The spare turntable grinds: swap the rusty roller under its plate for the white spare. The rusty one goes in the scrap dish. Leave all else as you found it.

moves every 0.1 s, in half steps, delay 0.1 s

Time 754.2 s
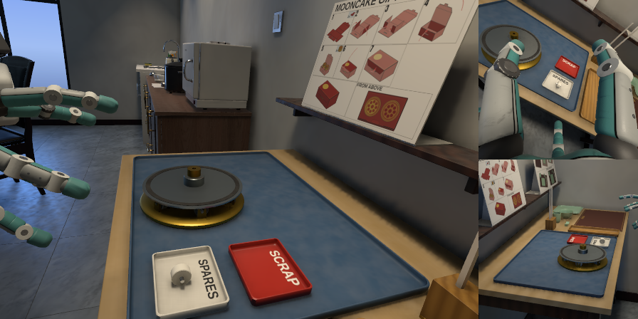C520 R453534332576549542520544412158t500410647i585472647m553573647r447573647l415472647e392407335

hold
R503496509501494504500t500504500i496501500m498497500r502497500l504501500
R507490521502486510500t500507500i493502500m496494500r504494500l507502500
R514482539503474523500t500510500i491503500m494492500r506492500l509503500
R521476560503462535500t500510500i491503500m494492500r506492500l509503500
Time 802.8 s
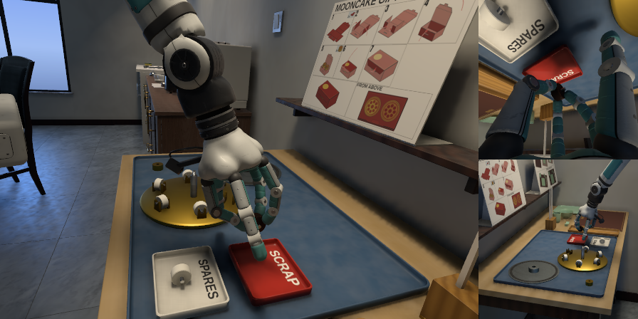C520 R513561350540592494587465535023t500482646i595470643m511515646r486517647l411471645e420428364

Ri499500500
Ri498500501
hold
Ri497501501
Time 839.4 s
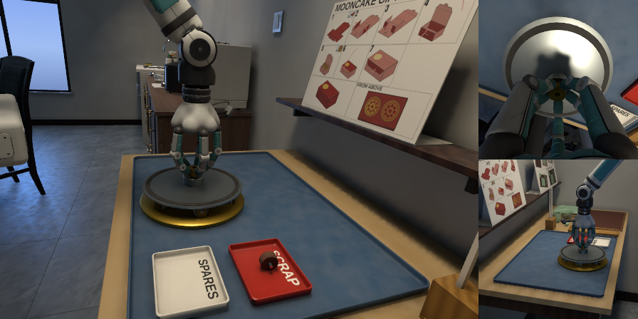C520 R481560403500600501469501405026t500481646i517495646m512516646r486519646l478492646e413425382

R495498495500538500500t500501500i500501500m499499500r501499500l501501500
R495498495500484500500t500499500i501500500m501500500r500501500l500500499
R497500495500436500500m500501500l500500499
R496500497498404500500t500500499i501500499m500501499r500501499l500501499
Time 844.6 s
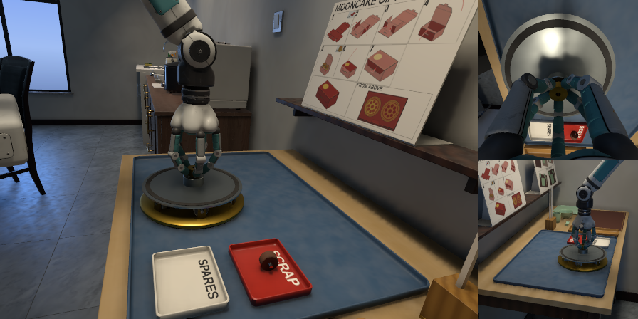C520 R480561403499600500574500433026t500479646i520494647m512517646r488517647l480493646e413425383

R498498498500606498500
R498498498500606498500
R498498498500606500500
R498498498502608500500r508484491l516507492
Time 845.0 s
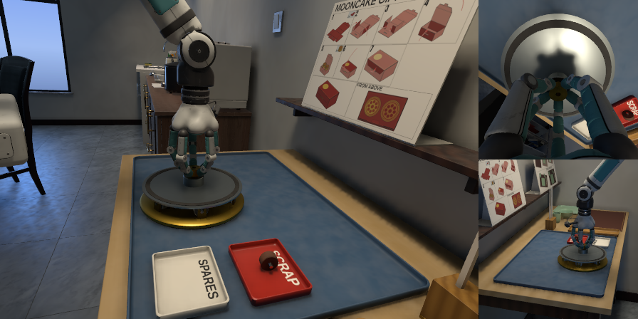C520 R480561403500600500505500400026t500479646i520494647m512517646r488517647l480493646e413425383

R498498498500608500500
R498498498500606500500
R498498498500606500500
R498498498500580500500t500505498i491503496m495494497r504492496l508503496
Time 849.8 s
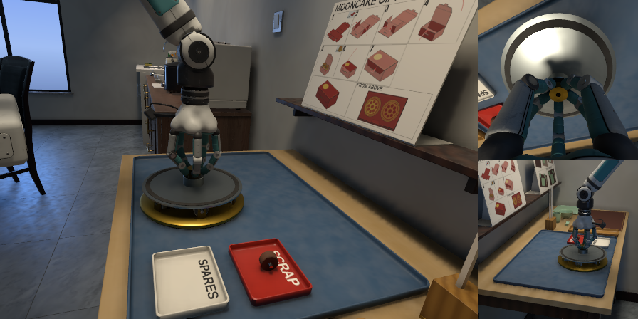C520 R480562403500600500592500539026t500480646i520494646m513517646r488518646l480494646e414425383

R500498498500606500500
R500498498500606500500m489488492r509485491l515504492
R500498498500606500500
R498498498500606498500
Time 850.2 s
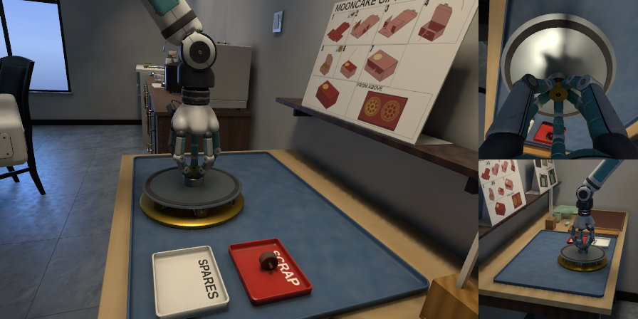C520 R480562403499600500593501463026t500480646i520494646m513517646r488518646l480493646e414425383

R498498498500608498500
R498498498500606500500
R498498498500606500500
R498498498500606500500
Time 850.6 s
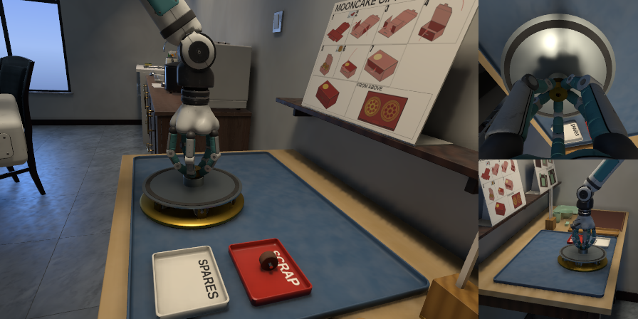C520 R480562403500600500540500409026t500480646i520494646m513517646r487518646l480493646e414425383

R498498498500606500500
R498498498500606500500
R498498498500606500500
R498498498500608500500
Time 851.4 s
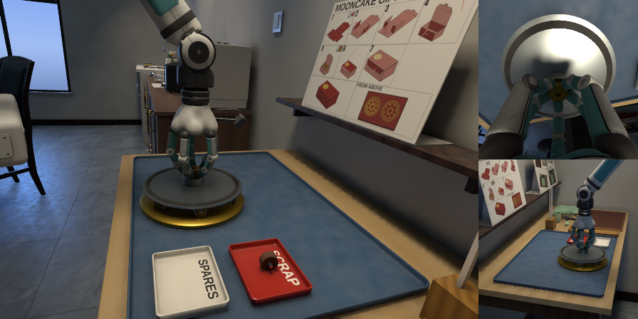C520 R480562403500600500420500440027t500479647i520494647m513517646r487518647l479493647e413425382

R498498498500416500500m500501500r500501500
R498498498500396500500t500500499i500499500m501501500r500501500l500500499
R498498498500392500500t500498500i502499500m502502500r498502500l498500500
R498498498500392500500t500494500i505497500m503504500r497504500l495499500
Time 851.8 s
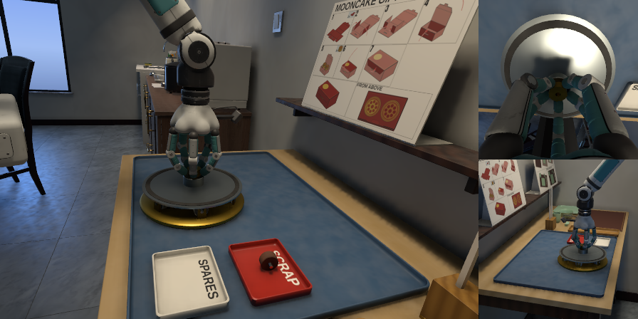C520 R480562403500600500468500405030t500477647i522493647m514519646r486519647l478492647e413425382

R498498500500394500500t500494500l495499500
R500498500500394500500t500496500i503499500l497499500
R500500500500392500500t500499500r499501500l499500500
R498500498500392500500t500501500
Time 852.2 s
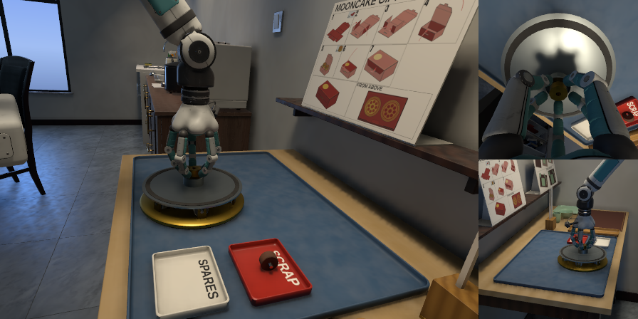C520 R480561403500600500544500410040t500471647i526491647m516522646r484523647l474491647e414425383

R498498498500394500500
R498498498500394500500
R500498498500394500500
R500498498500392500500
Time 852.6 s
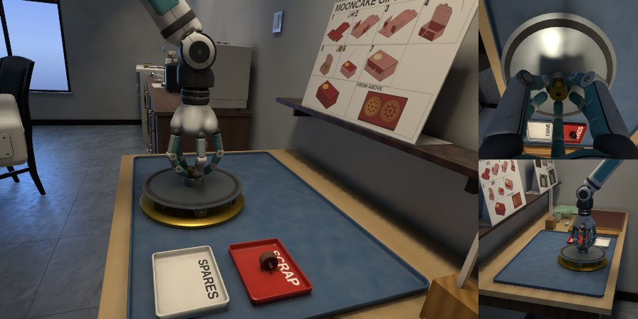C520 R480562403500600499595500468040t500472647i526492647m516523646r483523647l474491647e414425383

R498498500500392500500
R498498500500394500500
R498498498500394500500
R498498498500392500500
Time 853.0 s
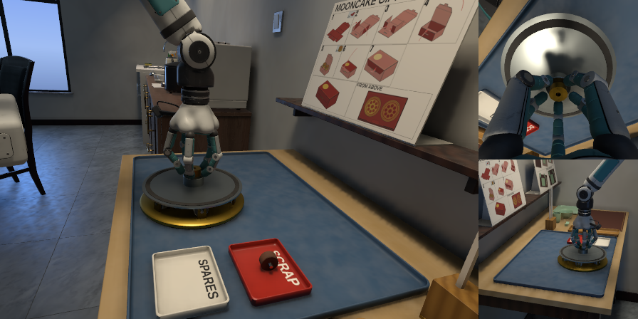C520 R480562403500600499590500544040t500472647i526492647m516523646r483523647l474491647e413425383

R498498498500392500500
R498498498500394500500
R498500498500394500500
R498500500500394500500
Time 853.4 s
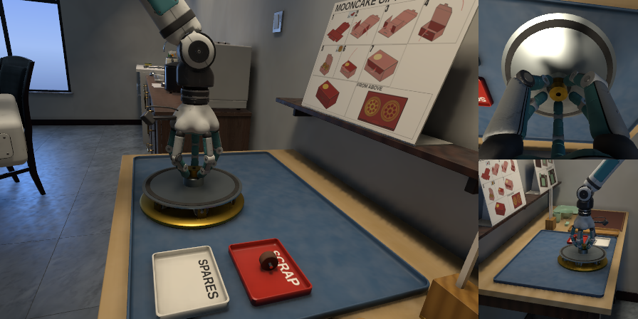C520 R480561403500600500532500595040t500472647i526492647m516523646r483523647l474491647e413425383

R498498500500392500500t500502500i498500500m499499500r501498500l501501500
R500498498500392500500t500505500i495501500m497496500r503495500l504502500
R498498498500394500500t500506500l505502500
R498498498500426500500t500506500i495502500m497496500r504495500l505501500
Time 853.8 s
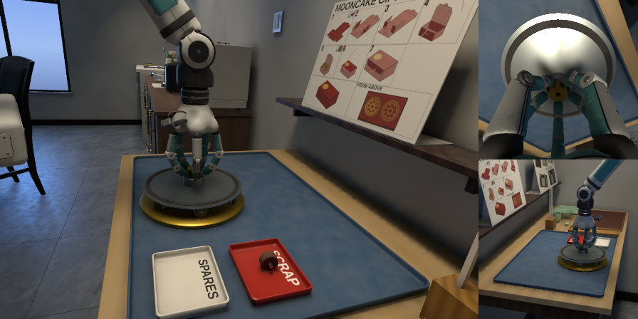C520 R480562403500600500455500590034t500475647i524492647m515521647r485520647l475492647e413425383

R498498500500466500500t500506500i495502500m497496500r504495500l505501500
Rt500501500i495502500m497496500r501499500l505502500
Rt500503499i498501499m499498499r503497498l502501499
R498500498500502500500t500508496i492503495m495493495r507492494l508503495
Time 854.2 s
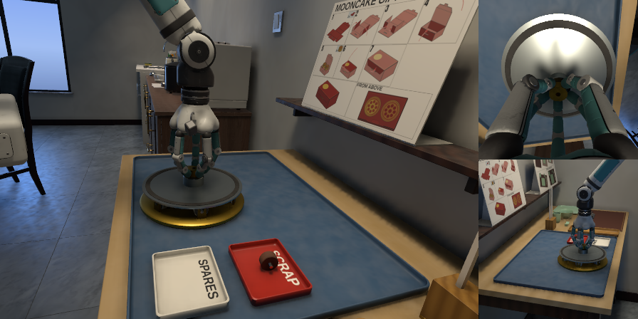C520 R480561403500600500435500576029t500478648i521493648m513519648r486518648l479493648e413425383

R498500498500532500500t500512494i486505492m492488492r510487492l514505492
R498500498500574500500t500514493i483505491m490485491r512485490l517506491
R498498500500598500500m490486491r511484490
R498498500500604500500i484506491l516504491
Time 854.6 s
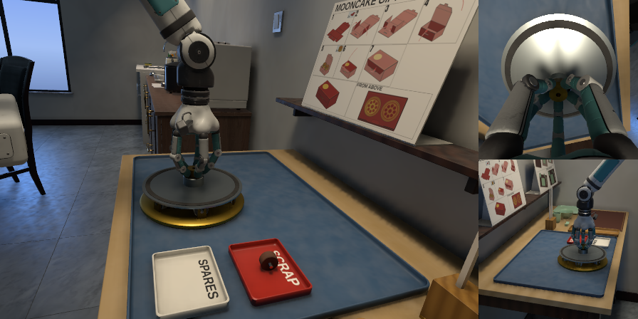C520 R480562403500600500465500594026t500480647i519493646m513517646r488518647l480494646e413425383

R498498498500606500500
R498498498500606500500
R498498498500606500500
R498498498500606500500
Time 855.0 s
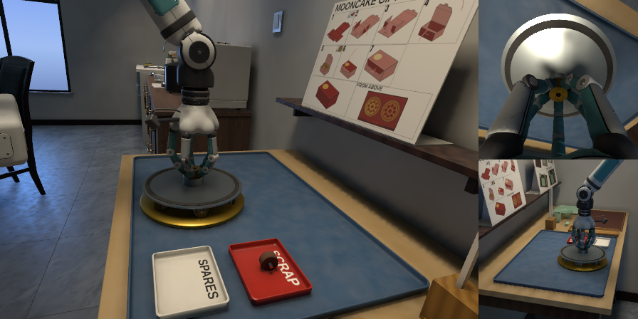C520 R480562403500600499540501592026t500480647i519493646m513517646r488517647l480494646e414425383

R500498498500606498500
R500498498500604498500
R500498498500604500500i484507491r509484491l516503492
R500498498500606500500
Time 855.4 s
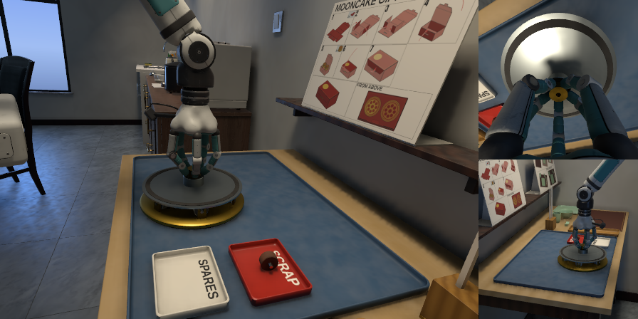C520 R480562403500600499592500538026t500480647i519493646m513517646r488517647l480494646e414425383

R500498498500606500500
R498498498500606500500
R498498498500606498500
R498498498500606498500
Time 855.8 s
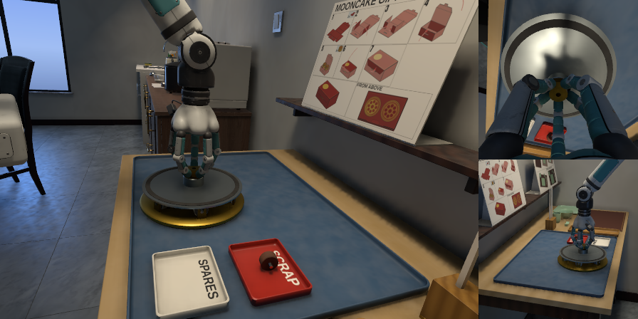C520 R480562403499600500593500462026t500480647i519493646m513517646r488517647l480493646e414425383

R498498498500606500500
R498498498500606500500i485508490m489487491r509484490l516503491
R498498498500604500500
R498498498500604500500
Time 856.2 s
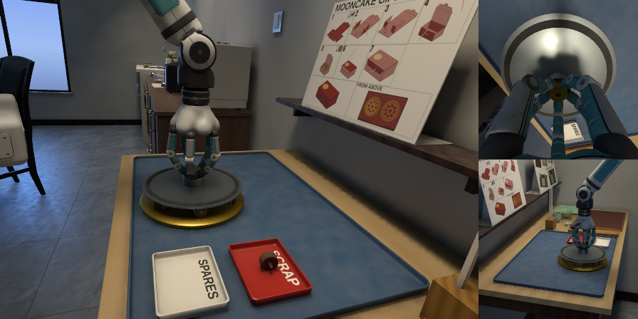C520 R480562403500600500540500408026t500480647i520494646m512518646r487517647l480493646e414425383

R499498496500606500500
R498498498500606500500
R498498498500606500500
R498498498500606498500
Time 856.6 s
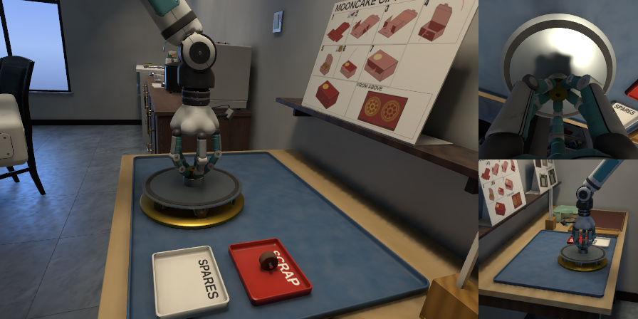C520 R480562403499600500465500406026t500480647i519493646m513517646r488517647l480494646e414425383

R498498498500606498500t500513493i485510491r507483491l516502492
R498498498500588500500
R499498496500548500500i487514491m484491492r502480491l516498493
Ri488517492m482494492r499477491l517494493
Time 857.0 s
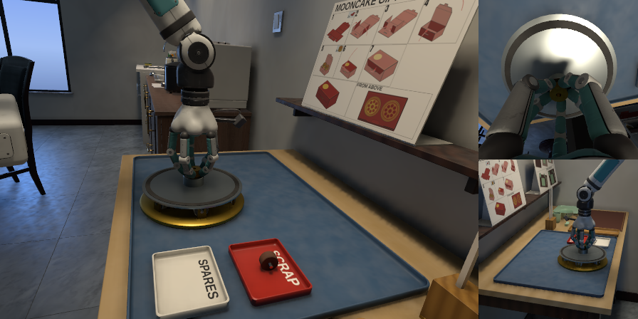C520 R480562403500600500415500448026t500480647i517488646m517513646r494521646l479498646e414425383

Ri489517492r498476491l519492492
Ri489516492m482496493l519492491
Rt500507497i493508496m491497497r500487496l511497496
Rt500501500i499500500m500499500r500499500l501500500
R498498500t500500499i500499500m501500500r500501500l500501500
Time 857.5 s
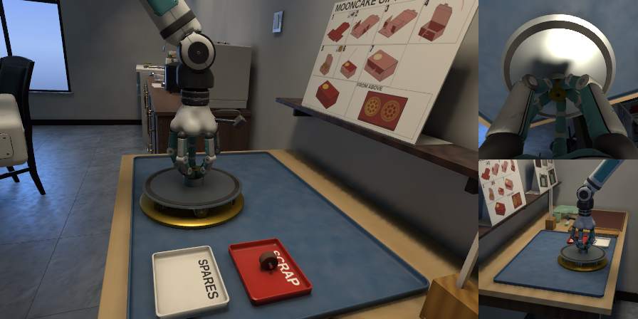C520 R480562403500600500414501449026t500479647i518491646m516513646r493521647l478497646e413425382

Rt500500499i500499499l500500499
Rt500500499i500500499m500501499r499500499l500499499
Rt500499499i501500499m500501499r498501499l499499499
Rt500496500i504499500m502504500r496503500l496498500
Rt500491500i510499500m503511501r491506500l492494501
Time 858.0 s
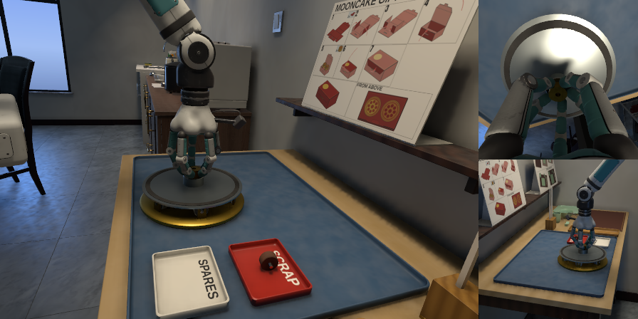C520 R480562403500600500413500450030t500477647i520489646m518514645r492522646l476497646e413425383

Rt500493500i509500500m501510501r491503500l494494501
Ri506501501l497496501
Rm499503500r497499500l500498500
Rm499501500
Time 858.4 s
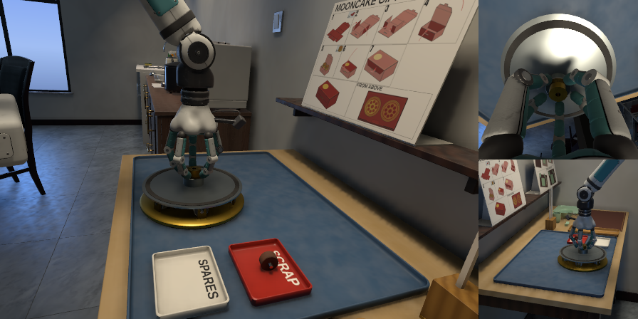C520 R480562403500600500413500450045t500469647i529490646m519524646r483526646l470492647e413425383

R498488498i500501500r499499500
R498468498
R498450498501496496500t500497500i503499500m502503500r497503500l497498500
R498440498504488488500t500493500i506498500m504506500r496506500l493497500
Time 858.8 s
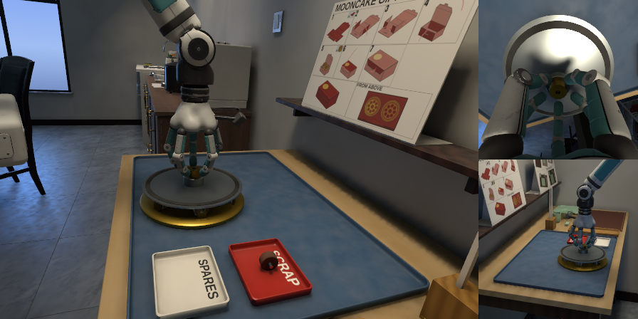C520 R480558403501600500413501450045t500469647i529490647m518525646r482525646l471491647e409423381

R496434499506476477500t500490500i509497500m506508500r494508500l490497500
R494432497506462464500t500489500i511497500m506509500r493509500l489497500
R492432497501450456500t500489500i511496500m507510500r493509500l489496500
R494434497498444451500t500489500i511496500m507510500r493510500l489496500
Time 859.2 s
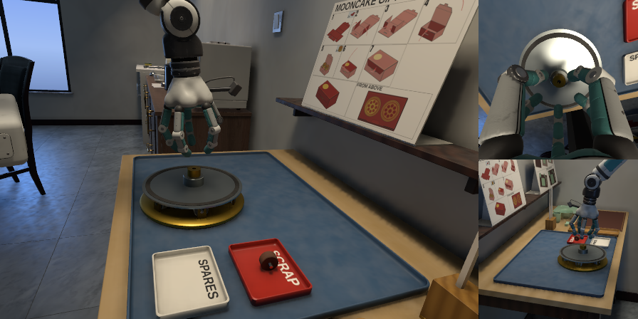C520 R480544403520598506428519433068t500457647i539487647m524533646r476534646l460487647e390417375

R496434499493444456500t500489500i511496500m507510500r493510500l489496500
R496434497487446466500i509497500l492497500
R498434498481448477500
R500436498478450486500
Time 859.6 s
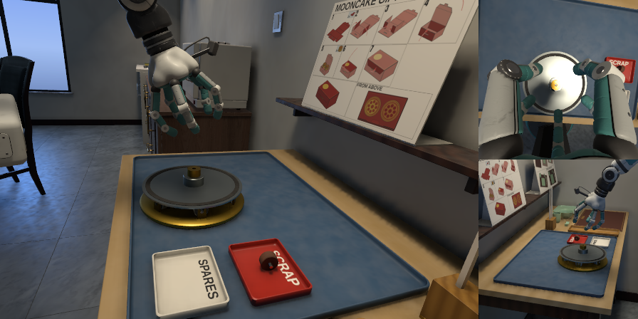C520 R480530403544589513469529410092t500445647i551483647m532544646r468544646l449483647e371416370

R500446500479456493500i501500500
R500462500485468496500l499500500
R500478498490482498500
hold
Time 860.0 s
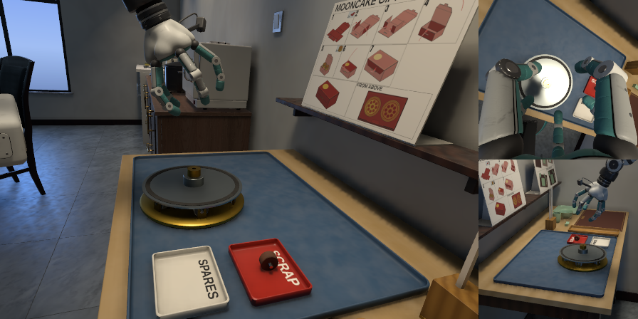C520 R480520403545588514497517402094t500445647i553483647m532544646r468545646l448483647e365416368

hold
R500500500500500500500
hold
hold
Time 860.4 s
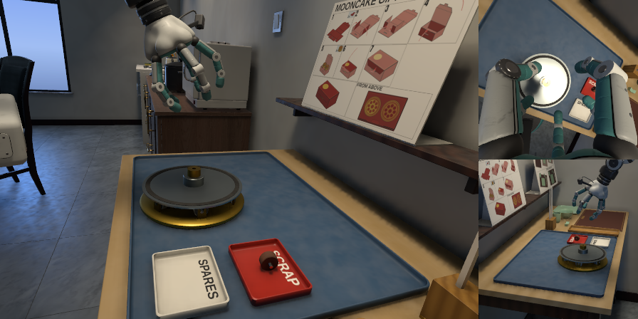C520 R480519403545588514499516401094t500445647i553483647m532544646r468545646l448483647e365416368

hold
hold
hold
hold
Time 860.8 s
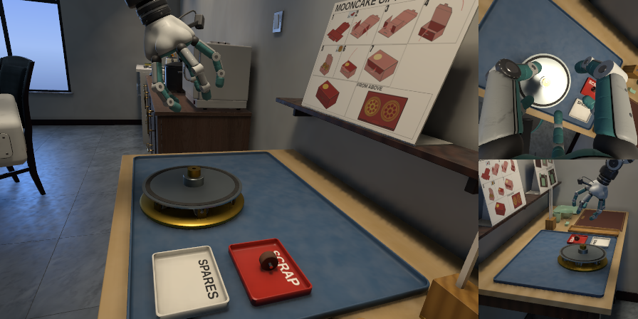C520 R480519403545588514498516401094t500445647i553483647m532544646r468545646l448483647e365416368

hold
hold
hold
hold
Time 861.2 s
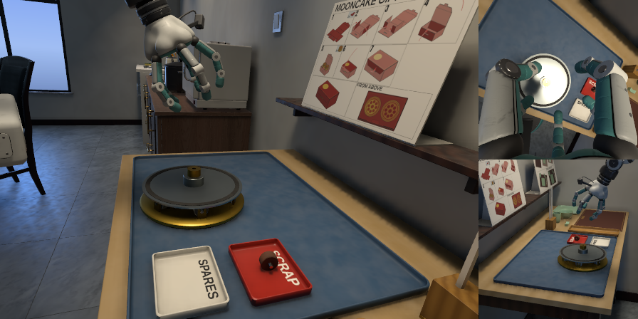C520 R480519403545588514498516401094t500445647i553483647m532544646r468545646l448483647e365416368

done
